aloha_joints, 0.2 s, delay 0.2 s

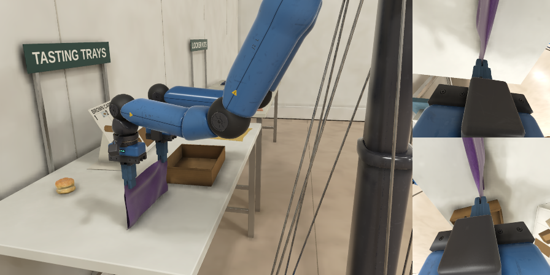R joints -12 20 77 0 -96 -76, 550 -116 134, 1 0 -100, 100 -3 1, 2. L joints -13 21 75 0 -95 -79, 556 102 134, 1 0 -100, -100 3 -1, 2. Torso joints 843. Base. Camera 76 893 531, 28 -92 -28, -96 -29 -2
[-0.235, 0.370, 1.305, -0.002, -1.662, -1.371, 0.02, -0.210, 0.343, 1.345, -0.002, -1.673, -1.327, 0.02, 0.843, 0.000, 0.000, 0.000]

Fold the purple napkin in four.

[-0.272, 0.172, 1.489, -0.039, -1.525, -1.334, 0.01, -0.250, 0.151, 1.516, -0.036, -1.532, -1.287, 0.01, 0.843, 0.000, 0.000, 0.000]
